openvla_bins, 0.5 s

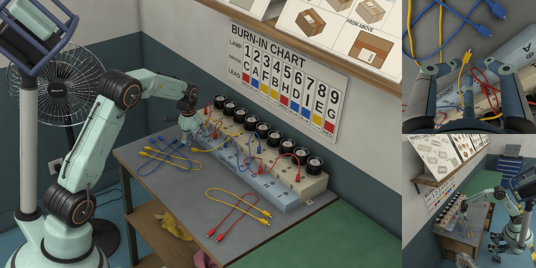R -29 24 1885, 11 71 70, 56 -63 55, 32, tips 0 -24 147, 21 12 147, -21 12 147. Base. Camera 1161, 0 -82 -57

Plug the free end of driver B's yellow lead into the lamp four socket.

131 145 143 128 120 123 58 128 128 128 128 128 128 128 128 128 128 128 128
